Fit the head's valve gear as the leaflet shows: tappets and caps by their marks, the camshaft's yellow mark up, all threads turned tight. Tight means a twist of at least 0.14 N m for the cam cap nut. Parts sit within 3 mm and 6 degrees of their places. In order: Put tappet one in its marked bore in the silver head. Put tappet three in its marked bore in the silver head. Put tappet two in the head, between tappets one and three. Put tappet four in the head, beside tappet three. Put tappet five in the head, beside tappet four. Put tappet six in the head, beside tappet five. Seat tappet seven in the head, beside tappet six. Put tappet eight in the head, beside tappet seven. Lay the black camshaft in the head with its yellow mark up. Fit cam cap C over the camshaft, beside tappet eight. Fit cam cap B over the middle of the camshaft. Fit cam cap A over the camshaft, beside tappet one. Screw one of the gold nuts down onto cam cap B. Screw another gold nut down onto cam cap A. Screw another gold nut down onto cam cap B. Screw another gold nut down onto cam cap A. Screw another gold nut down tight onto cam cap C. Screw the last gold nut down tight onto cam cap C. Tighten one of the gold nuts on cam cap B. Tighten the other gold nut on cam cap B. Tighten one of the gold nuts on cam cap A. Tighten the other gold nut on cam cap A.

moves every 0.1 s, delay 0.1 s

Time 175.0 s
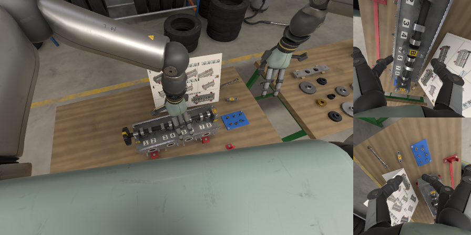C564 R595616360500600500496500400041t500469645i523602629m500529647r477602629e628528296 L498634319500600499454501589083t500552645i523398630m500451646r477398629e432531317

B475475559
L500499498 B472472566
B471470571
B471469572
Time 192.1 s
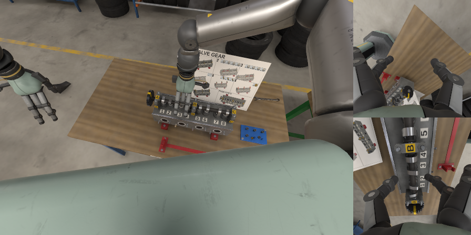C564 R512637348499600500480500402056t500460645i523602629m500534647r477602629e574533333 L373616329500600500469500595083t500552645i523398630m500451646r477398629e361528259

R553500488500493500500t500511500m500488500
R552500488500493499500t500512500m500495500
R552500488500494499500t500512500m500495500e543497479
R552500488499494500500t500502499m500496499e543498475
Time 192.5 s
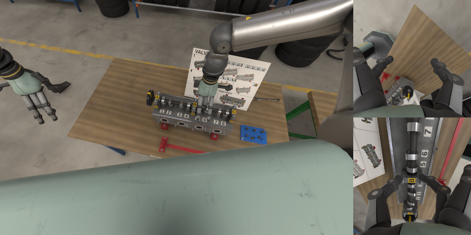C564 R534638343500600501491501400034t500470645i523602629m500523647r477602629e595532326 L373616329500600500469500595083t500552645i523398630m500451646r477398629e361528259

R552499488499493500500t500504498i500496504m500489497r500496504e544500471
R552500488500493500500t500503500i500501500m500499500r500501500e542503468
R552500488500492500500m500501501
R551504488500492500500t500503501
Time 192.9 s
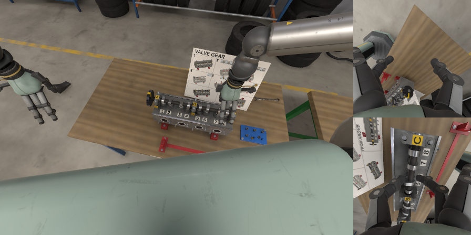C564 R557638338499600500501500400023t500475644i523602630m500517646r477602630e615532313 L373616329500600500469500595083t500552645i523398630m500451646r477398629e361528259

R551509488500491499500t500501500i500501499m500499500r500501499
R548514489500493499500t500504499i500499501m500493498r500499501e530521464
R546521489500495500500t500502500i500501499m500501500r500501499
R542528490500496500500
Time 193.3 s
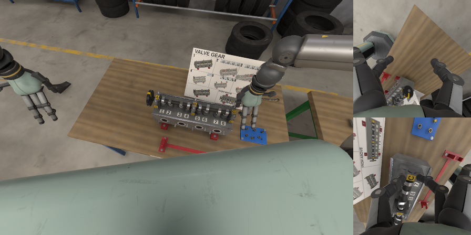C564 R578643334499600500512500401019t500478645i523601631m500516646r477601631e630539296 L373616329500600500469500595083t500552645i523398630m500451646r477398629e360528260

R538532491501496500500e514522475 Le501499503
R536535491500495500500i500502498r500502498e510520478
R536537491500495500500e507516482
R535537492501495500500e505513486
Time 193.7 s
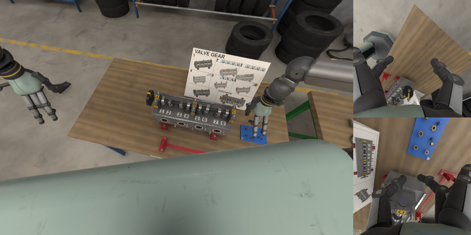C564 R595657330499600499519500402022t500479645i523601631m500519647r477601631e637548284 L373616329500600500469500595083t500552645i523398630m500451646r477398629e360528260

R535536492501496500500 Le501496502
R534535492501496500500e501508493
R530532493501496500500e500512496
R522526493500497500500
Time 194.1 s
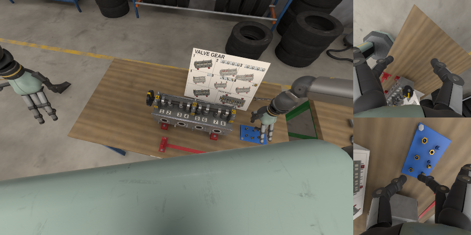C564 R610674327499600500526500403023t500479645i523601631m500519647r477601631e639552279 L373616329500600500469500595083t500552645i523398630m500451646r477398629e360527260

R513517496500498500500
R506509498
hold
hold
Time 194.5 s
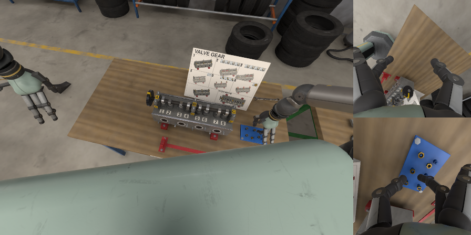C564 R616680326499600500528500404023t500479645i523601631m500519647r477601631e639555279 L373616329500600500469500595083t500552645i523398630m500451646r477398629e360527260

R499499499
hold
hold
R499499499
R498499499
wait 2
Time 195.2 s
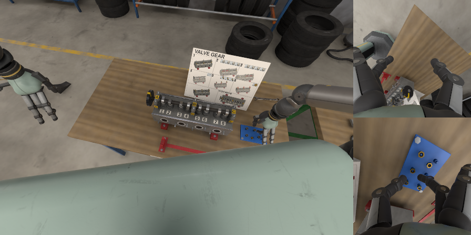C564 R615680326499600500528500404023t500479645i523601631m500519647r477601631e639555279 L373616329500600500469500595083t500552645i523398630m500451646r477398629e360527260

hold
R502507499501499500500
R504514498501499499500
R503515498
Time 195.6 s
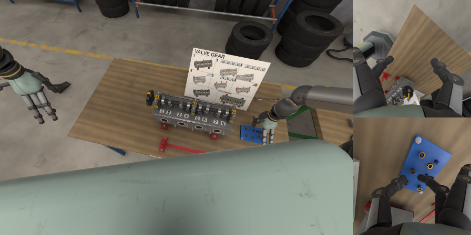C564 R616683326500600500529500404023t500479645i523601631m500519647r477601631e639555279 L373616329500600500469500595083t500552645i523398630m500451646r477398629e360527260

R502513499
R500507499
hold
R500499499
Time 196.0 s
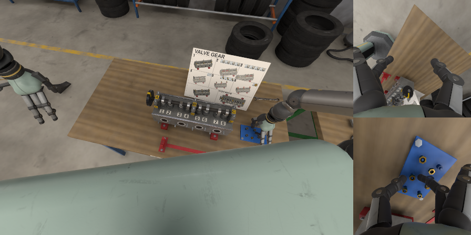C564 R616687325500600500529500404023t500479645i523601631m500519647r477601631e637557282 L373616329500600500469500595083t500552645i523398630m500451646r477398629e360527260

Rt500502500i500502498m500498500r500502498
Rt500505500m500495500
hold
Rt500505500m500495500
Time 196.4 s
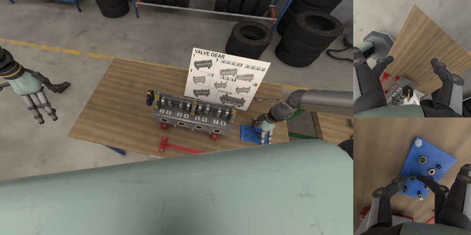C564 R617687325500600500529500404018t500481645i523600631m500517647r477600631e637557282 L373616329500600500469500595083t500552645i523398630m500451646r477398629e360527260

Rt500505500m500495500
Rt500501500m500499500
Rt500504499i500501499m500494498r500501499
Rt500506498i500498502m500490496r500498502
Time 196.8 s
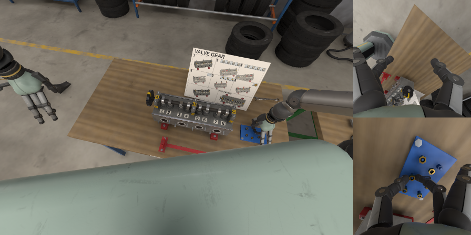C564 R617687325500600500529500404011t500485645i523600631m500514647r477600631e637557282 L373616329500600500469500595083t500552645i523398630m500451646r477398629e360527260

Ri500494505r500494505
Rt500507497i500493505r500493506
Ri500493505m500491497r500493505
Ri500495504r500494504
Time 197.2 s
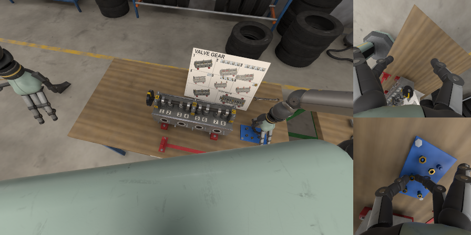C564 R617687325500600500529500404008t500486645i523594637m500512646r477594636e637557282 L373616329500600500469500595083t500552645i523398630m500451646r477398629e360527260

Rt500506498i500493504r500496503
Ri500494504m500490496r500495503
R500496499
R500491499i500496502r500498501
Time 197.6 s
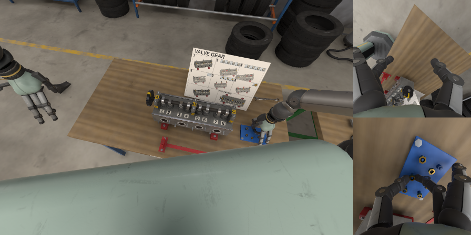C564 R617687325500600500529500404008t500486644i523587641m500512647r477588641e637557282 L373616329500600500469500595083t500552645i523398630m500451646r477398629e360527260

R498483500i500498501r500497501
R496477500500499500500i500498501r500497502
R490471502500494501500i500497501r500496502
R483468504499488501500r500496502
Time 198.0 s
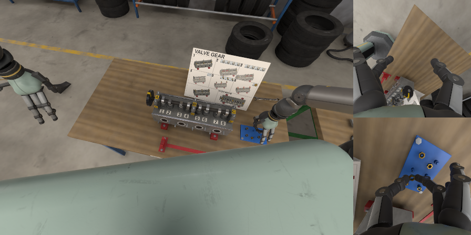C564 R615679326500600501531500405008t500486645i523584643m500512646r477584642e639555278 L373616329500600500469500595083t500552645i523398630m500451646r477398629e360527260

R475464507500482500500r500498501
R468461509500479500500i500497501r500498501
R466461509500478500500
R465460510500478500500
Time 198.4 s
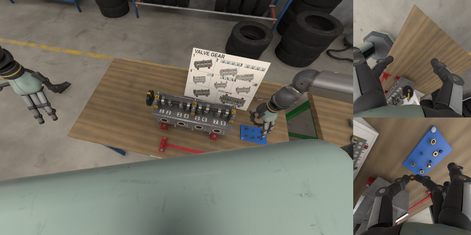C564 R603663329499600500555501417008t500486645i523580644m500512646r477581644e640552277 L373616329500600500469500595083t500552645i523398630m500451646r477398629e360527260

R466460509500478500500e492490522
R466461509500478500500
R463464510500478500500
R460469511499477500500
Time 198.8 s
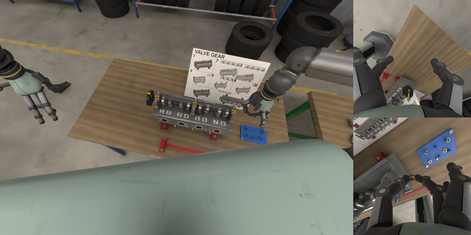C564 R588647334499600501580501439008t500486645i523579645m500512646r477581644e637549284 L373616329500600500469500595083t500552645i523398630m500451646r477398629e360528260

R455475512499473500500e477486540
R453481513500469500500e470480543
R452488513500467500500e466481543
R451493513500467500500
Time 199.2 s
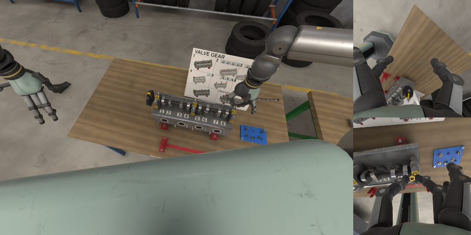C564 R568637340500600500598500478008t500486645i523579645m500512646r477581644e628542300 L373616329500600500469500595083t500552645i523398630m500451646r477398629e361527260

R449497513500467501500e458488540
R449498514500468501500e455485537
R450498514500468501500e453487533
R451498514501468500500
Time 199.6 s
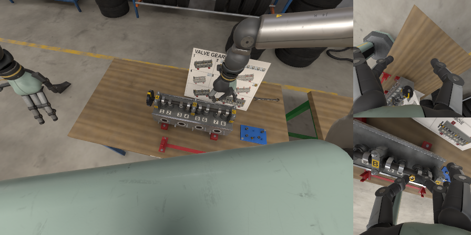C564 R546636346500600499596500527008t500486645i523579645m500512646r477581644e610536317 L373616329500600500469500595083t500552645i523398630m500451646r477398629e361527259

R453498513501470500500
R457498511500473501500
R472502507500482501500
R487506503500491501500
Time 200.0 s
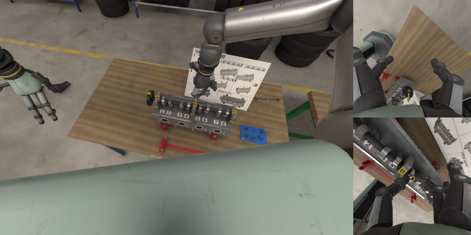C564 R526635352500600500576500565008t500486645i523579645m500512646r477581644e591533328 L373616329500600500469500595083t500552645i523398630m500451646r477398629e361528259

R498505500500497500500
R501501499
R501499499501500501500
hold
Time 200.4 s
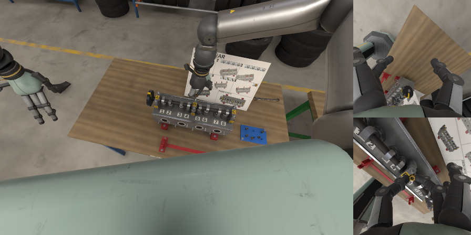C564 R524637352500600500573500569008t500486645i523579645m500512646r477581644e587534329 L373616329500600500469500595083t500552645i523398630m500451646r477398629e361528259

hold
hold
hold
R503499499
hold
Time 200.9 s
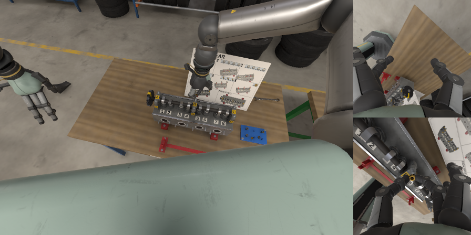C564 R524637352499600500573500569008t500486645i523579645m500512646r477581644e587534329 L373616329500600500469500595083t500552645i523398630m500451646r477398629e361528259

R503500499
hold
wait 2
R501500499
R501502499
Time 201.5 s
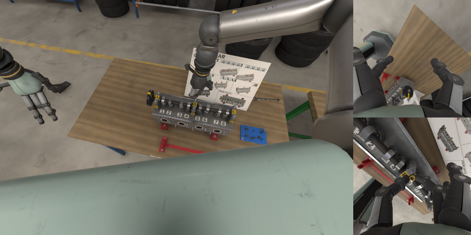C564 R525637352499600500573500569008t500486645i523579645m500512646r477581644e588534329 L373616329500600500469500595083t500552645i523398630m500451646r477398629e361528259

R501504499
R501505499500500499500
R501504499
R500504499
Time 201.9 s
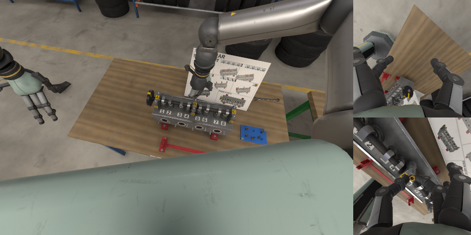C564 R525639352500600500573500569008t500486645i523579645m500512646r477581644e587535329 L373616329500600500469500595083t500552645i523398630m500451646r477398629e361528259

R500505499
R501505499
R502504499
R502504499
